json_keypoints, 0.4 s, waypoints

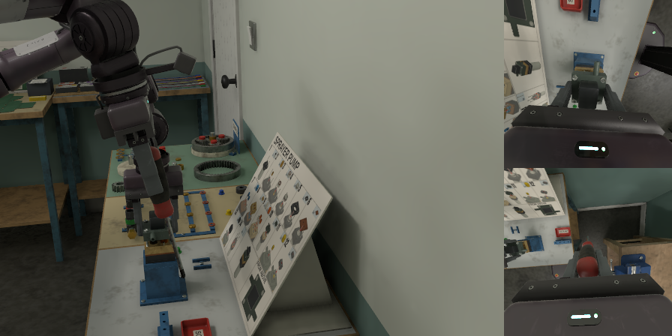R 483 -272 366, 21 0 -98, 7 -100 1, 29. L 460 55 147, 0 -1 -100, -100 -6 0, 57. Base. Camera 539 -1042 646, 10 94 -33, 99 -11 -3
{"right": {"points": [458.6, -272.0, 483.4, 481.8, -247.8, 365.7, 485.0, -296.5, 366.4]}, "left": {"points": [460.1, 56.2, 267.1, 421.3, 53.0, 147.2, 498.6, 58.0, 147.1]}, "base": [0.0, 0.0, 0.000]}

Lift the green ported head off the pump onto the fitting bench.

{"right": {"points": [458.3, -272.0, 483.7, 482.5, -262.1, 366.2, 483.8, -282.1, 366.4]}, "left": {"points": [458.4, 57.3, 325.6, 424.6, 55.1, 205.7, 492.1, 59.8, 205.6]}}
